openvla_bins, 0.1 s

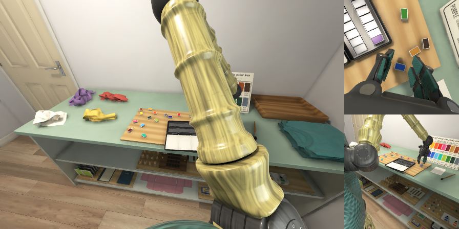R 254 22 829, -23 61 76, 72 -41 56, 46. Base. Head -40 36. Camera 572, 0 -81 -59

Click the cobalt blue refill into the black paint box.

128 130 130 128 128 128 105 128 128 128 128 128
